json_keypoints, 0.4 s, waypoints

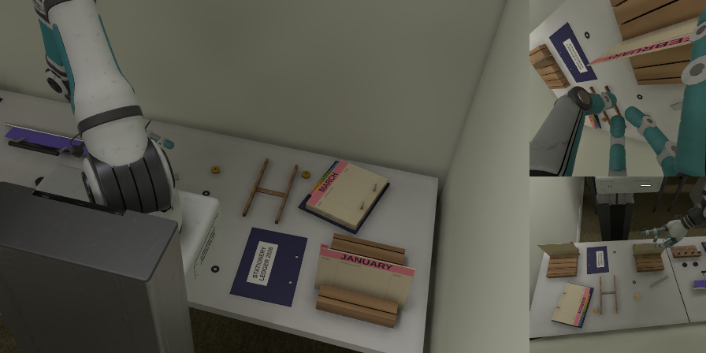R 403 188 220, -1 -54 -84, 97 21 -15, 17, tips 0 -16 146, 109 -35 133, 10 13 147, -10 13 147, -112 -37 129. Base. Camera -487 -351 1135, 70 18 -69, 27 -96 2
{"arm": {"points": [404.3, 252.9, 320.9, 385.5, 184.3, 222.6, 421.0, 192.1, 217.2], "thumb": [0.0, -16.2, 146.5], "index": [108.9, -35.0, 132.9], "middle": [9.9, 13.3, 146.9], "ring": [-9.8, 13.0, 146.5], "little": [-112.3, -36.7, 129.5]}, "base": [0.0, 0.0, 0.000]}

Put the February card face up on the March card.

{"arm": {"points": [356.4, 303.3, 317.6, 344.5, 250.8, 208.8, 381.3, 252.8, 210.1], "index": [111.9, -36.0, 129.8], "middle": [10.0, 13.3, 146.9], "ring": [-10.0, 13.4, 146.6], "little": [-112.4, -37.0, 129.3]}}
